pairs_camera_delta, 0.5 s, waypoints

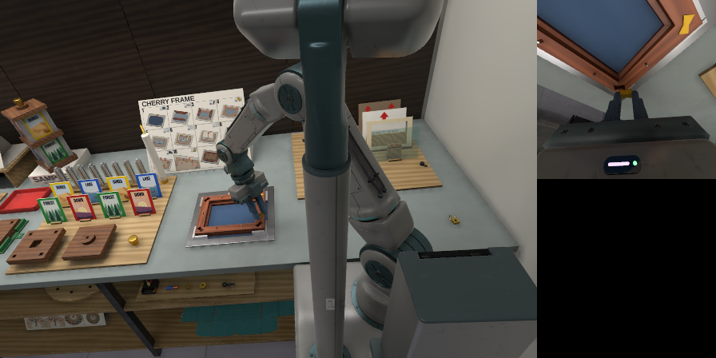R -27 104 995, 33 84 43, 69 -53 50, 19. Base. Camera 768, -13 -77 -63

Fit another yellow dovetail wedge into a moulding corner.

position x=-6 y=+16 z=-4 rotation rx=-0.1 ry=+0.4 rz=+0.8 grip=-19 | base forward=+0 left=+0 turn_left=+0.0
